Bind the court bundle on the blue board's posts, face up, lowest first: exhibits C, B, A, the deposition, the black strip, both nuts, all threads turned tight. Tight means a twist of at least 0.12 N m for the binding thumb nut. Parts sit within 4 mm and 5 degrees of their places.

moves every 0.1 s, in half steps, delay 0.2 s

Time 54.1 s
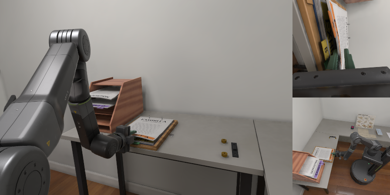C513 R478598469543521588509402519014e438494407

R468488437
R461480430502500499513
R455456461505500497500
R454432499509500496500
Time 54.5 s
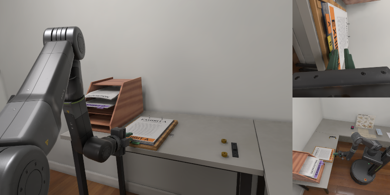C513 R472596457543520588509402518014e432491405

R457418526511500495500
R463416542511500495500
R463414549511500495500
R461418550511500495500
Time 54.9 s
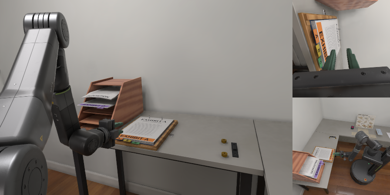C513 R463582460543514589506401512027e426483399

R455422552509500496500
R449430553509500496500
R442442558508500497500
R434456560507500496500
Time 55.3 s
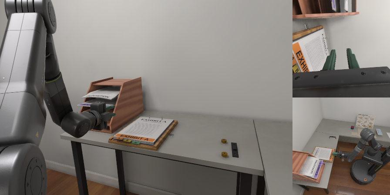C513 R452563473544504590502400504027e421472389

R430468561
R426482561
R423494561503498501500
R423502561
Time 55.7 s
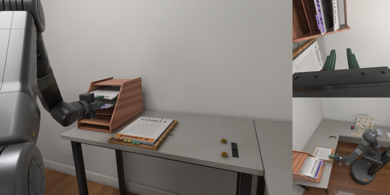C513 R437556487544501590500400501027e414473388

R423504561
R426504561
R444508568
R469510573
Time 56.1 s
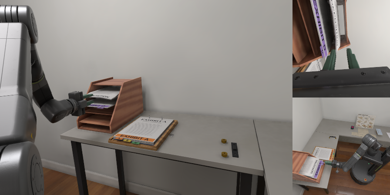C513 R422557499544500590500400500027e408479392

R495510561
R509506539
R509502518
hold
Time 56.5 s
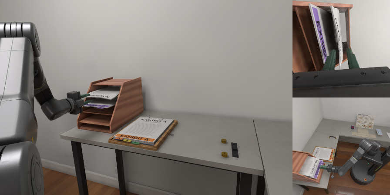C513 R417559514544500590500400500027e405489399

hold
hold
R511498517
R522500536
R527504547
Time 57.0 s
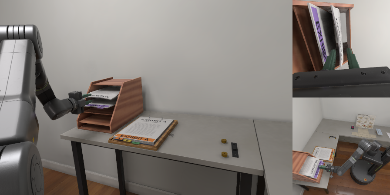C513 R417560515544500590500400500027e405490399

R524502547
R522500541
R515500531
R507498514
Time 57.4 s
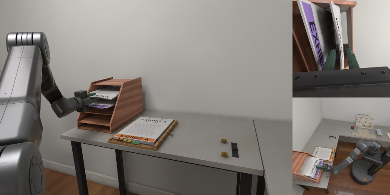C513 R423560526544500590500400500027e410497405

R504498502
hold
R501498497500500500473
hold
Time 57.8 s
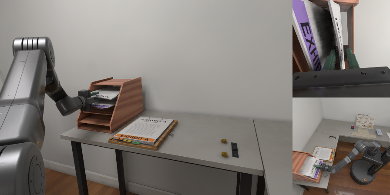C513 R424561529544500590500400500027e410498406

hold
R499498496
hold
hold
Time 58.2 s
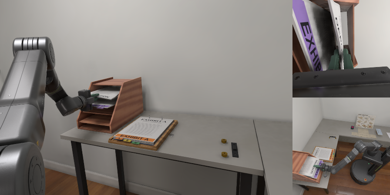C513 R424560529544500590500400500004e410498406

hold
hold
R491494479
R482488459
R473476441
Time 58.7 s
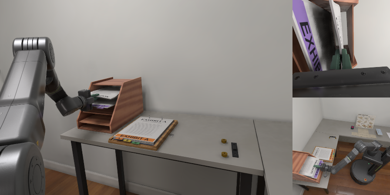C513 R424560529544499590500400499004e410498406

R467464433
R464446428
R467430428
R469416432
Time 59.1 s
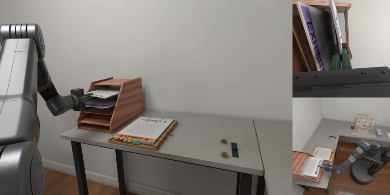C513 R417554514543500590500400500004e406485397

R471410438
R476404446
R479400454
R481398457
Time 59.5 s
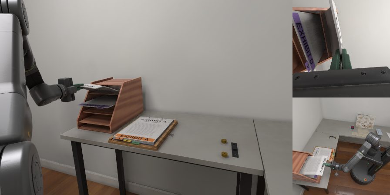C513 R410535501544501590500400501004e406470382

R480400456
R475406447
R475416437
R497434427
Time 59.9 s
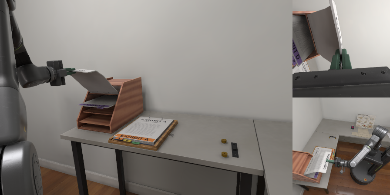C513 R406517492544501590500400501004e409460371

R527452425
R561474433
R587494447
R599504454
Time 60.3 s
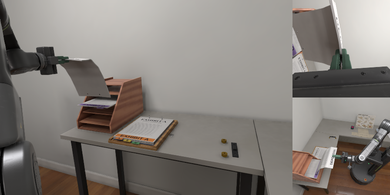C513 R408504477543501590500400501004e414450355

R599504454
R598504452
R599508454
R600516462
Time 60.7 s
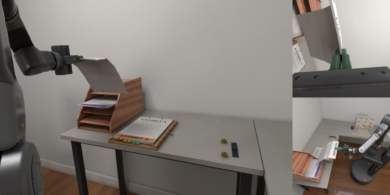C513 R429505467543501590500400501004e423445345

R600526474
R599536487
R597544498
R592552511
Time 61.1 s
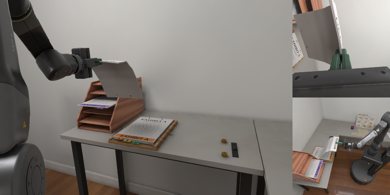C513 R453511460543501590501400501004e431443341

R588554523
R581550540
R575544556
R566536571
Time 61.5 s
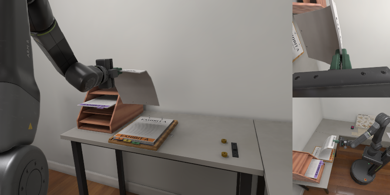C513 R470522464543501590501400501004e434446352

R556528581
R549522585
R545518586
R538512578
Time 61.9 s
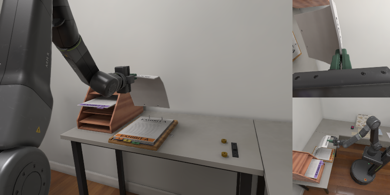C513 R486531483544501590501400501004e441458373

R531508566
R521504546
R514502532
R506498516
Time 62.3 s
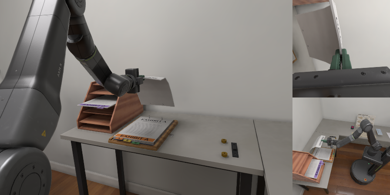C513 R493534497544501590501400501004e445465382

hold
hold
hold
hold
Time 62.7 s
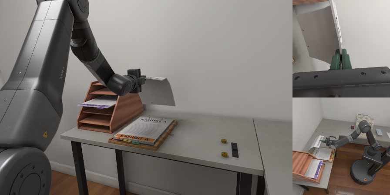C513 R494534500544501590500400501004e446467385

hold
R499494496503500498500
hold
hold
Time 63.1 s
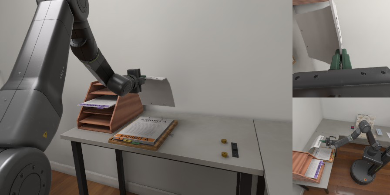C513 R494534500544500590500400500004e446467385

R499496498
hold
hold
R497514488
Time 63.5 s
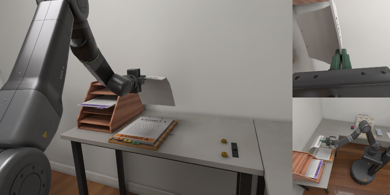C513 R494534500544500590500400500004e446467385

R491534479
R486548476
R485552474
R486552471
